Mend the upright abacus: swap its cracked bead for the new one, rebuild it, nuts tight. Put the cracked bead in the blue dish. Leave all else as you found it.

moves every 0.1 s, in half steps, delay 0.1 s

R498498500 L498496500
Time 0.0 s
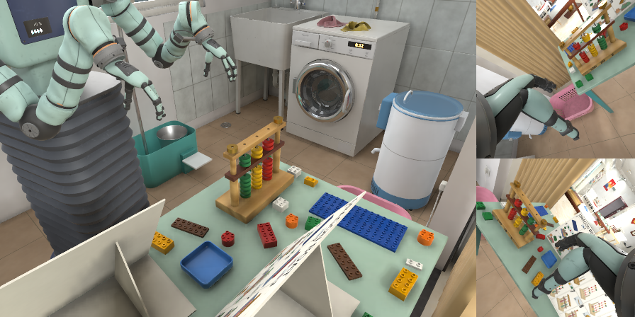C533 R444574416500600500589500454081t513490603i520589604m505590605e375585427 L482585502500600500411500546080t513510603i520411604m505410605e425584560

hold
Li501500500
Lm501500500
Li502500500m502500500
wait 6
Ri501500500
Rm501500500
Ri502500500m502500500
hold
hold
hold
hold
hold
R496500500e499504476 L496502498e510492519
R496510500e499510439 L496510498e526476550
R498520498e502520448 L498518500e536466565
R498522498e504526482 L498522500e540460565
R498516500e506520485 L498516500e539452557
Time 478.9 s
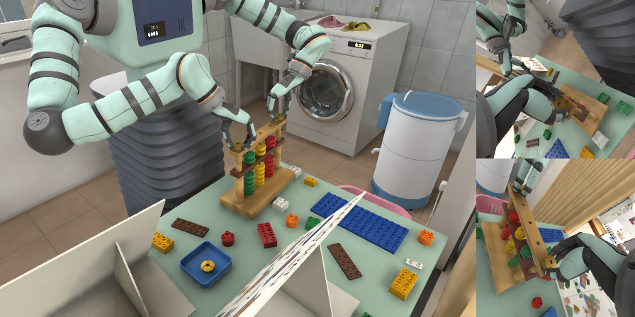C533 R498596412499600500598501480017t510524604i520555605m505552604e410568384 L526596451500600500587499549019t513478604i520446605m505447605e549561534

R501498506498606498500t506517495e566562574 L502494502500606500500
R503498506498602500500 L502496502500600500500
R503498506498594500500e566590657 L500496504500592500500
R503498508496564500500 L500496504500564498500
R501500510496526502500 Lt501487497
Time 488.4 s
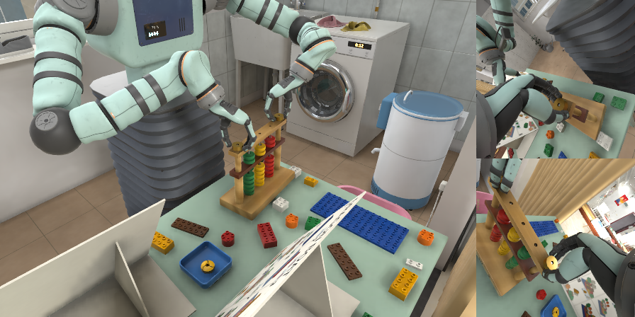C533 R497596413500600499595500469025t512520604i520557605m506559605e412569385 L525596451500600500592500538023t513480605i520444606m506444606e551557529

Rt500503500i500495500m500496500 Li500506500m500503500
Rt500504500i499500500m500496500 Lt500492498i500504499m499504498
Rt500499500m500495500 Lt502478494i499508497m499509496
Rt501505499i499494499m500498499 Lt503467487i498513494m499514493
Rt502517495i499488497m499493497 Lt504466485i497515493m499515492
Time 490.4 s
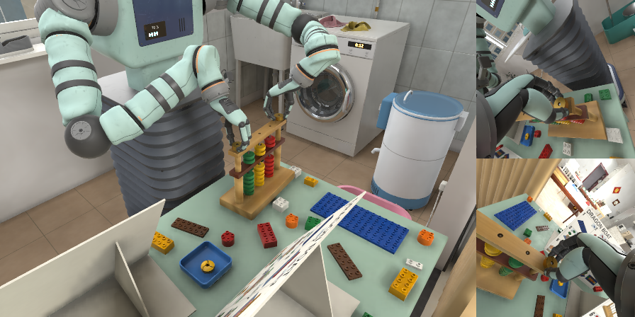C533 R497596413501600500567500426018t511523604i521554606m505554605e421577394 L525596451500600500599500487017t515477604i521446605m505448605e551553517

R498496504500486500500t499499500i500501500m500501500 L500494504500486500500t500501500i499499500m500499500
R498494504498474500500t500499500i500502500m500502500 L500492502500474500500t500501500i500498500m500498500
R498494504498468500500t500498500m500502500 L500492502500468500500t500501500i500498500m500498500
R500496504500466500500t500495499i500506499m500506500 L500496504500468500500t500504500i500495500m500494500e497514526
R498498502502466500500t501493500i499509499m500510500 L500498502500466500500t499508500i500492500m500490499
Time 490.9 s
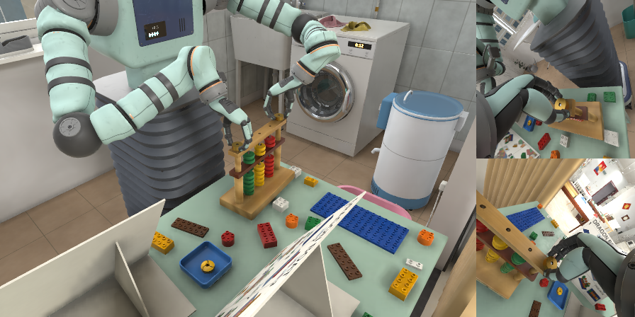C533 R497596413500600499583500444025t510520604i521558606m504558605e417573389 L526595451500600500599500511025t515481605i520442606m504443606e551555523

R498498502502466498500t502494500m501510500 L500500502500466500500t499506500
R498500500500466498500t502497500i499504500m501504500 L498500502500466500500t498503500m501496500
R498500500500470500500m501499500 L498500500500470500500t499500500i500499500
R498498500500482500500i500499500 L498498500498482500500
hold
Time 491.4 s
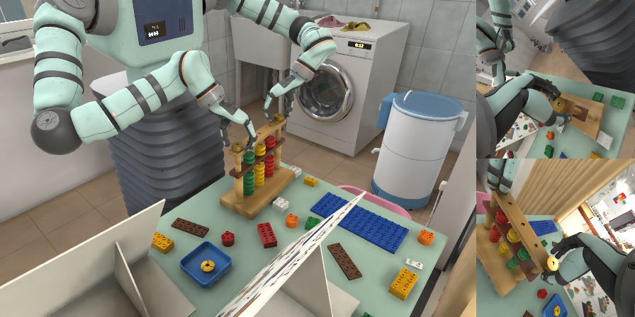C533 R497596413500600499595500468038t512515604i520565605m506565605e412569385 L526596451500600500593500537038t513486605i520436606m505436605e551557529

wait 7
L498498502
R498496500
L498498502
L498498502
R498498500
hold
Rt500502500i500498500m500498500 Lt499496500i500504500m500503500
Rt500504500i500495500m500496500 Lt499494500i500506500m500505500
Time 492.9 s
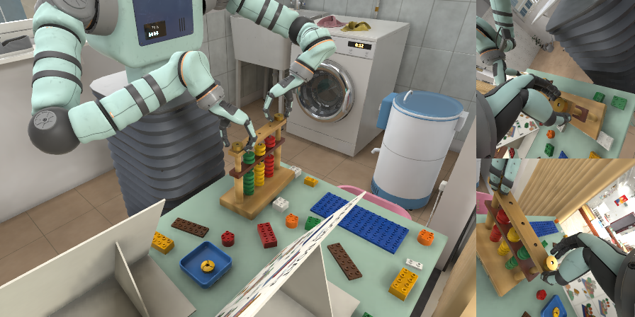C533 R497596413500600500595500469037t512515604i520564605m506564605e411569384 L526596451500600500592500538037t513486605i520436606m505436605e551557530

Rt500504500m500496500 Lt500494500i500506500m500505500
Rt500504500i500496500m500496500 Lt500494500i500506500m500505500
Rt500504500i500496500m500496500 Lt500495500i500506500m500505500
Ri500496500m500496500 Lt500495500i500506500m500505500
Rt500504500i500496500m500496500 Lt500500499i500507500m500505500
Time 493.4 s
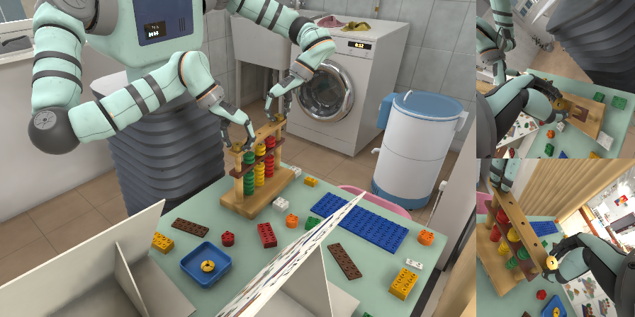C533 R497596413500600500595500469026t513519604i520558605m506558605e411569384 L526596451500600500592500538022t513479605i520444606m505443605e551557530

Rt500504500i500496500m500496500 Lt500493498i499505499m500503499
Rt500499500i499500500m499500500 Lt502480493i498510496m500508496
Rt501511497i499495498m499495498 Lt503468487i497514493m499513493
Rt502523492i498489496m499489495 Lt504466485i498516493m499515493
Rt503531486i498484494m500485493
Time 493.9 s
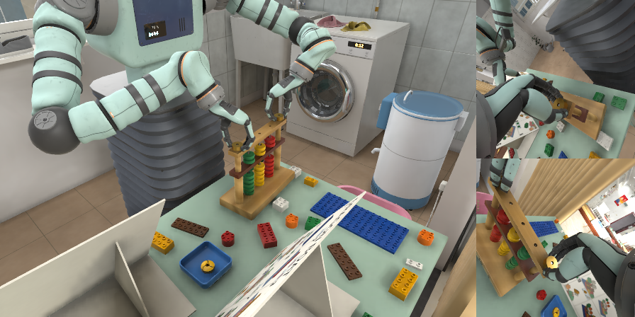C533 R497596413500600500595500469020t513523604i520555605m505555605e411569384 L526596451500600500592500538017t513477604i519447605m505446605e551558530

R498496502500504500500t503530487 L498496500500502500500
R498496500502520500500t503530487i498485495m499485494 L498496500502518500500
R498496500502536500500 L498496502502536500500
R498496500500542500500m499485493 L498496502500544500500
R498496500498544500500 L498496500500546500500
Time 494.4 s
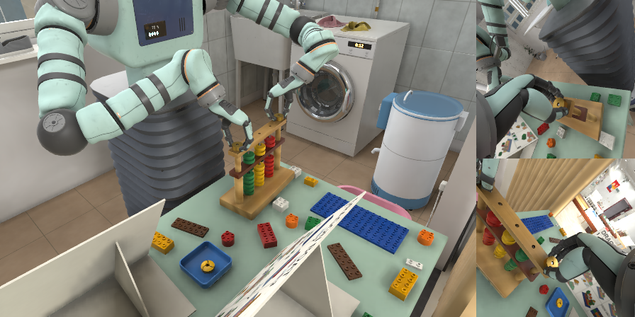C533 R497596413500600501587500451017t513524604i520553605m504554605e414571386 L526596451500600500598500521016t515475604i521447605m505446605e551556526

R498496502498546500500 L498496502500546500500t500470486i496517494m500515493
R498496502500542500500 L498496502500542500500
R498496502500526500500e520512519 L498496502500526500500t497470486i496518493m500514493
hold
L498496504500502498500t494470486
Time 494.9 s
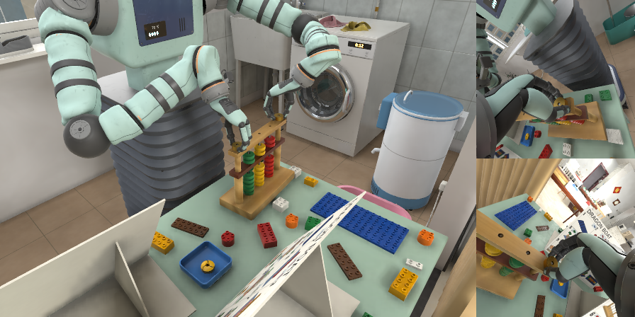C533 R497596413500600501567500425017t512524604i520553605m505555605e421577394 L526596451499600500599501487016t519475604i519446606m505447605e551553517

hold
Rt503524491i498489496m500489495
Rt501508498i499496499m500496499
R498496502500496502500t500499500i500501500m500501500 Lt493470486m500513494
R498494502500484500500t500499500i500501500
R498494504500474500500t500499500i500502500m500502500 Lt492470486
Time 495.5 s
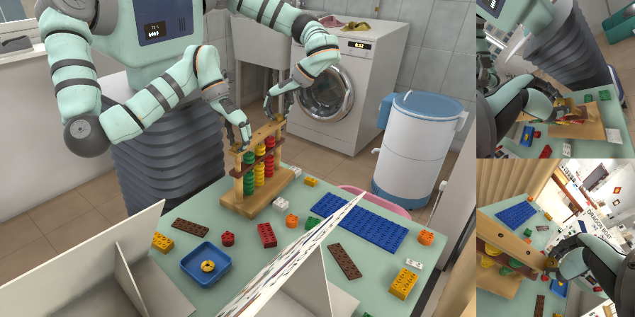C533 R497596413500600500568500426020t512522604i521554605m505556605e421576393 L526596451500600500599500487016t519475604i519446606m505447605e551553517

R498494504500468500500t500498500i500502500m500502500
R498496502500466500500t500494500i500505500m500506500
R498498500500466500500t500491500i500507500m500507500 Lt492470486
R498498500500466498500t500494500m500505500
R498498502500468498500t500498500i499504500
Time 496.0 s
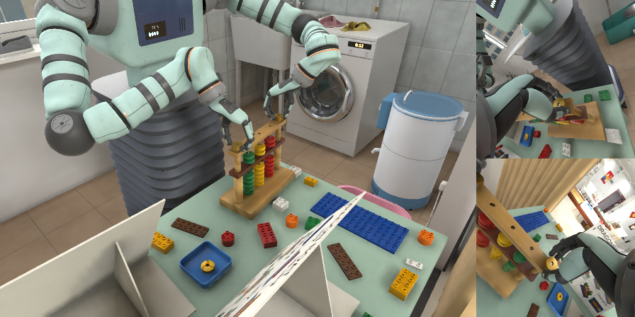C533 R497596413499600500586500449032t512516604i521560605m505562605e416571387 L526596451500600500599500488016t517475604i519446606m504447605e551553517

R496498502502470500500 Lt491470485
R498498502502480500500
hold
Li499516493
hold
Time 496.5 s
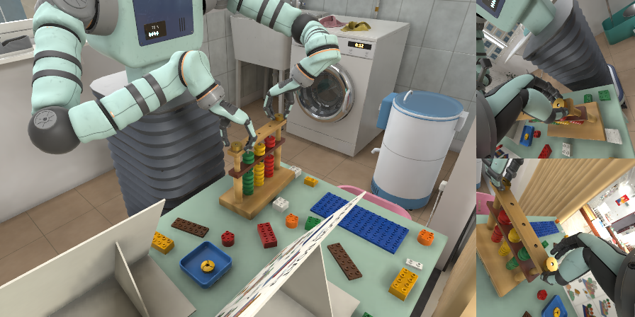C533 R497596413500600500595500469037t512514604i520564605m505564605e412568384 L526596451500600500599500488017t514476604i519447605m504447605e551553517

hold
Lt494469486i497513495
hold
R494498499
hold
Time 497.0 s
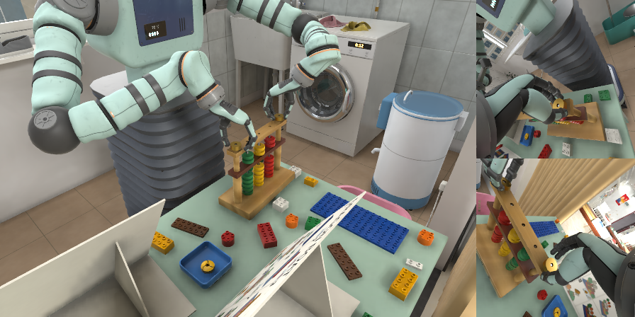C533 R497596413500600501595500469037t512514604i520564605m505564605e411568384 L526596451500600500599500488016t512477604i521448605m504446605e551553517

hold
Rt500502500i500499500m500499500
Rt500506500i500496500m500495500
hold
Rt500505500i500496500m500495500
Rt500504500i500496500m500495500
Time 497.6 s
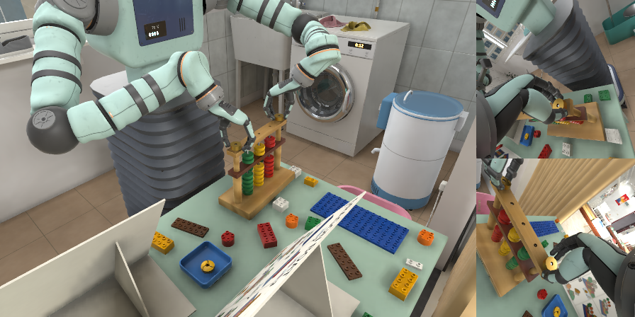C533 R497596413500600501595500469029t513519604i520561605m505560605e411568384 L526596451500600500599500488016t512477604i520448605m504446605e551553517

R498496502t500499500i500496500m500495500
Ri500496500m500495500
Ri500496500m500495500
Ri500496500m500499500
Ri500496500m500501500
hold
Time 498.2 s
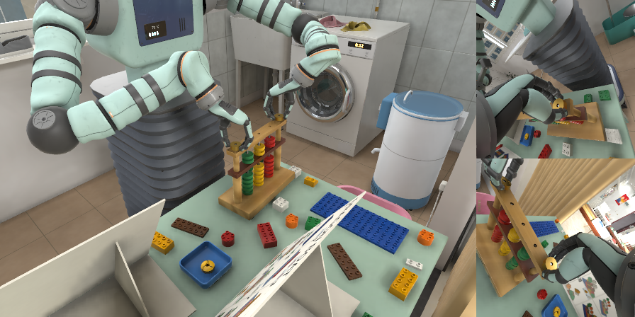C533 R497596413500600501595500469023t512518604i520554605m505553606e411568384 L526596451500600500599500488017t512477604i520448605m504446605e551553517

Rt501511498i499496499m500494498
Rt502523493i498491496m499488495
Rt503531488i498486494m499484493
Rt502523493i499489496m499489495
R498496502500514500500
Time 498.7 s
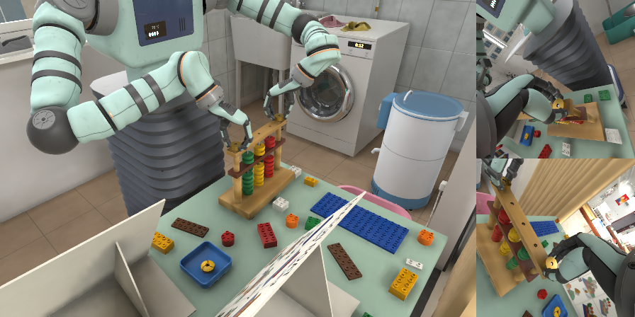C533 R497596413500600501595500469018t512521604i520553605m505551605e411568384 L526596451500600500599500488017t512477604i520448605m504446605e551553517

R498496502498532500500
R498496502498542500500t503524491i498488496m500489495
R498496502500546500500t505527489i497487495m500488494
R498496502500546500500t507530487i497486494m500486493
R498496502498544500500
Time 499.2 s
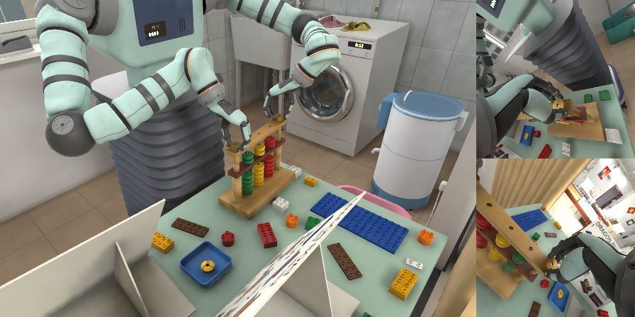C533 R497596413500600501579500439017t509522604i520552605m505552605e416572388 L526596451500600500599500488017t512477604i520448605m504446605e551553517

R500496502498532500500
R500496502e515504508
hold
Rt510530488m498485493
Rt510527489i498488495m498486493 Lt498472488m500513493
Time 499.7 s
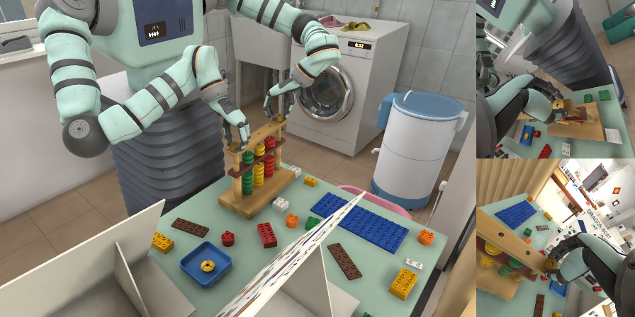C533 R497596413500600500567500426017t508522604i520551604m506552605e421576393 L526596451500600500599500488017t512477604i520448605m504446605e551553517

Rt505513497i499494498m500494497 Lt497487496i499506498m500506497
R498496502500500500500t499500500i500501500m501500500 L496496502500500500500t500501500i500499500m500500501
R496494502500490500500t500499500m501501500 L496494500500490500500m500499500
R493494505500476500500t500499500i500502500m501501500 L498494498500478500500t499501500i500498500m500498500
R493494505500470500500t500498500i500502500m501502500 L498494498500470500500t499501500i500498500m500498500
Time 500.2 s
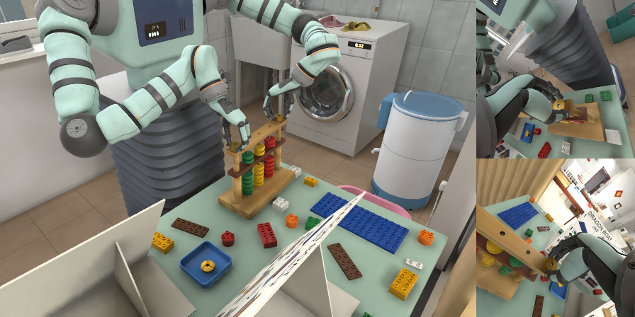C533 R496596413500600500571500430021t508520604i520554605m506554605e420576392 L525596451500600500600500494021t513479605i521447605m504445605e551554518

R494494503500468500500t500496500i500503500m501503500 L498496500500468500500t499503500i500496500m500496500
R496496502500466500500t502493500i499509500m500510499 L498498502500466500500t499508499i500490500m500491500
R498498502502466500500t504495500i499510500m499511499 L500498502498466500500m501493500
R500500500502466500500i499507500m499508499 L500500502498466500500t500504500
R500500500500466500500i500502500m499502500 L498500502500468500500t501500500i499498500
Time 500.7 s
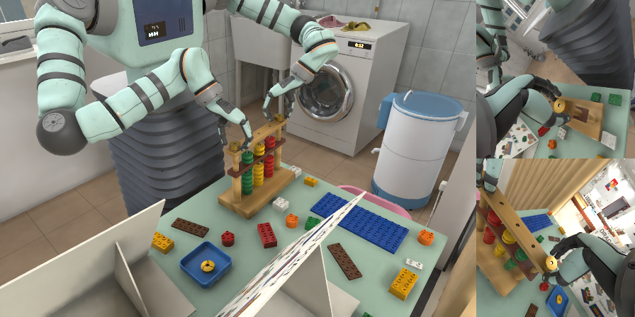C533 R496596414500600500591500459038t511514604i520565605m506566605e413569385 L525596450500600500596500529038t512487604i521436605m505437605e551556527

R498498500500478498500t502500500m499499500 L498498502500478500500e494512515
R498496500500492498500t501500501m500498501
hold
L500498502500500500500
hold
R498498502
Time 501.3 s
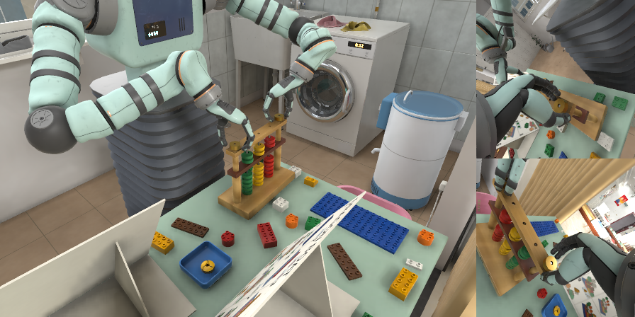C533 R496596414500600500595500469038t512514605i520565605m506564605e411568384 L525596451500600500592500538037t513486604i520436605m505436605e551558529

L498498500
R498498502
R498498502
hold
R498498502
hold
Rt500504500i500497500m500496500 Lt500496500i500503500m500504500
Rt500505500i500496500m500495500 Lt500495500i500504500m500505500
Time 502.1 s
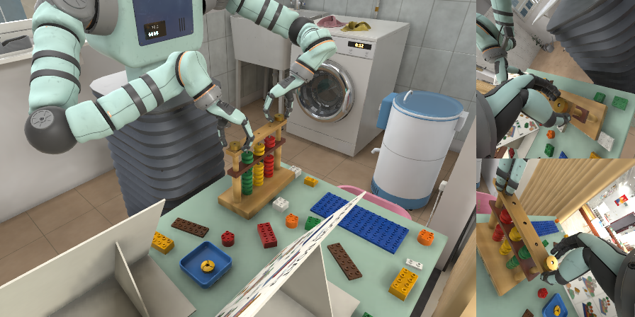C533 R496596414500600500595500469036t512515605i520564605m506563605e410568384 L526596450500600500592500538036t513485604i520437605m505437605e551558529

Rt500506500i500496500m500494500 Li500504500m500505500
Rt500505500i500496501m500494500 Lt500496500i500504500m500505500
Rt500505500i500496501m500494500 Li500504500m500505500
Rt500505500i500495500m500494500 Lt500497500i500504500m500505500
Rt500505500i500493500m500499500 Lt500501500i500504500m500505500
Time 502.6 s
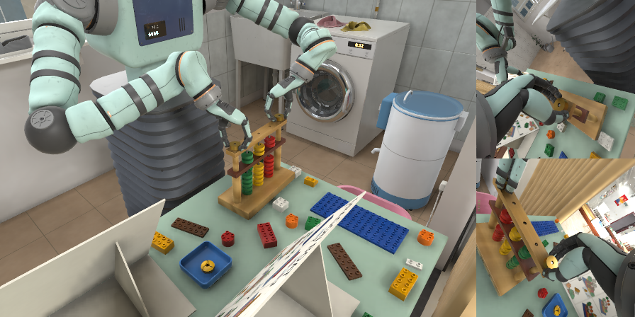C533 R496596414500600500595500469022t512521605i520557606m506556606e410568384 L526596450500600500592500538024t513480604i520443605m505445606e551558529

Rt500500499i500493499 Li500504500m500501499
Rt500505498i500498499m499496498 Li500504500m500500499
Rt502518495i499492497m499489496 Li500504500
Rt503528490i498488496m499485494 Lt500493499i500503499m500505499
Ri498487496 Lt501482496i499507498m500510497
Rm499485494 Lt503473490i498512495m499514494
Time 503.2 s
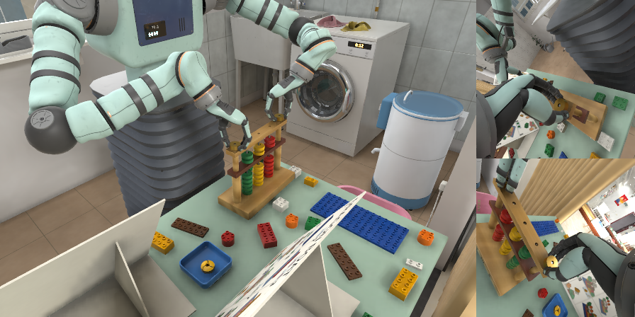C533 R496596414500600500595500469018t513524604i520554605m505555606e410568384 L525596450500600500592500538021t513480604i520447605m505446605e551558529

Rt503527489 Lt502477493i498511496m499511495
R498496502500506500500i497487495m500485493 L498498502500506500500i498512496m499512495
R498496502500524500500t503528488m500485493 L498496502500522500500
R498496502500538500500t503528488 L498496502500538500500
R498496500500544500500t504531486i498485495m499483492 L498498502500544500500
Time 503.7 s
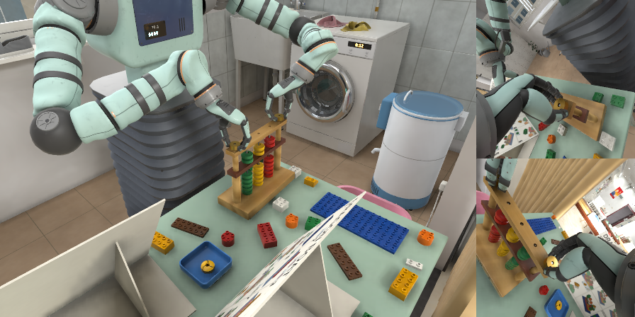C533 R496596414500600500589500454018t512524604i520554605m505555606e413570386 L525596450499600500597501523018t514478604i519446605m504448605e551557525

R498496500500546500500t504532485i498484494m499482491 L498498502500546498500t501476491i498514495m501512495
R498496500500546502500e535522526 L500496502500546498500t500473489i498516494m501513494
R498496500498538502500t507532485 L500498504500538500500t498470487i498517493m500514493
R498496500498522500500m500483492 L500498504500522500500i498518493m500514493
Lt494471487
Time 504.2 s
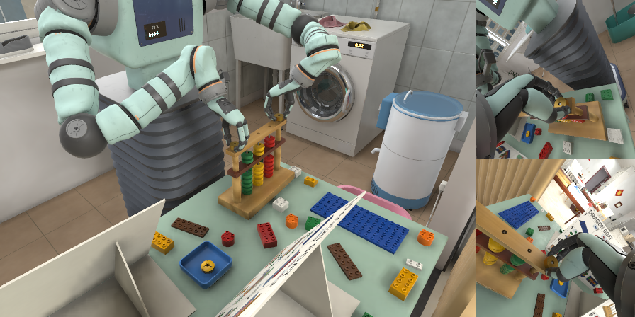C533 R496596414500600500568500427016t509525604i522553605m504554605e420576392 L525596450499600500599500489015t520476604i520446605m503450604e551554517

R498496500 Lt493472488
hold
R498496500500498500500t506522492i497490496m500489495 L499496506500498500500t496481494i498512496m500509496
R498496498500492500500t502505499i499498499m500497499 L500496504500490500500t498495499i499503499m500502499
R498496498498486500500t500499500i500501500m500501500 L500498504500486498500t500501500i500499500m500499500
R498496500498484500500t500499500i500501500m500501500 L500496504500486498500t500501500i500499500m500498500
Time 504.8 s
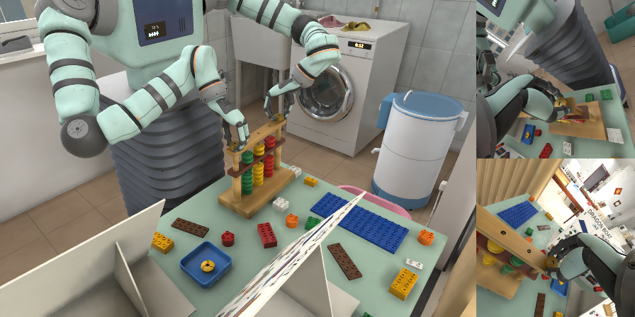C533 R496596414500600500570500428018t509523604i522554605m504554605e419575391 L525596450500600500600500492017t520477604i521445605m504449605e551554518

R496490500500486500500t500499500i500502500m500502500 L498492504500488500500t500502500i500499500m500498500
R496476500t500499500i500502500m500502500 L498478504500492500500t500502500i500498500m500498500
R494464501500496500500t501494500i499506500m500506500 L499464508500494500500t498506500i500494500m500492500
R486462502500488500500t502489500i498512500m500511500 L498462516500490500500t495511500i499489499m501485499
R476462499500480500500t503485500i498515500m501516500 L499464524500482500500t494515500i499485500m501482500
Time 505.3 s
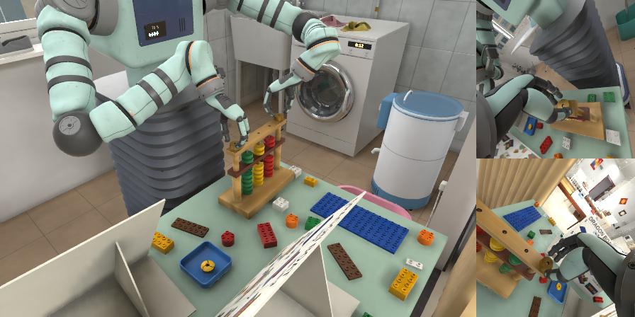C533 R495592414500600500575500434025t509521604i522558605m504558605e419573389 L526592451500600500600500500024t520480604i521442606m504445605e552552520

R468462498500474500500t502486500i499514500m501515500 L498460532500474500500t495513500i499486500m501485500
R462460497500472500500m501509500 L498458536500470502500m501491500
R460458497500470502500t501495500 L499460538502470502500t498504500m501496500
R464460498500472502500 L500462536502472500500
R474470497502480500500i499500500 L499470528500480500500
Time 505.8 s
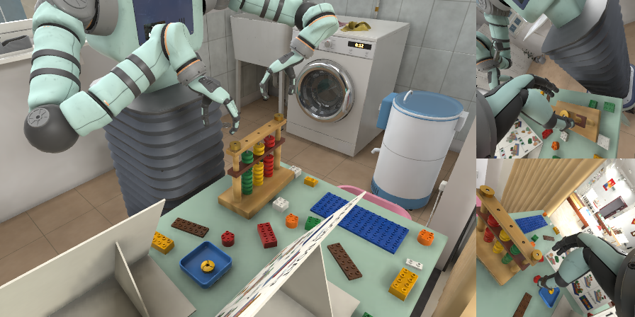C533 R486582413500600499589500455059t512504605i521575605m505575606e410566382 L526582460500600500597500524059t514496604i520425605m505425605e555546534

R482480498502486500500 L500480518500488502500
R490490499 L499490508502494502500
hold
R500498500500500500500 L498498500500500500500
hold
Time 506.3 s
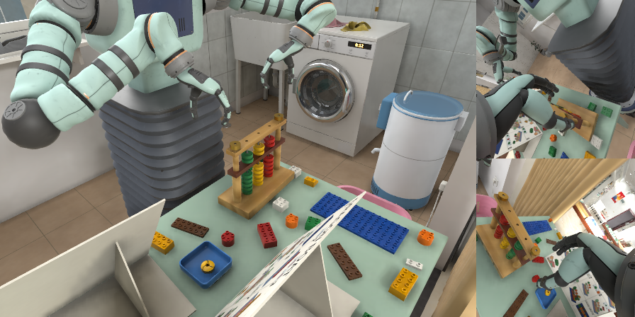C533 R482578412500600500594500465060t513503605i520576605m506575606e405562380 L526577464500600500594500535060t513497604i520425605m505425605e556544540

R498496502
hold
hold
hold
hold
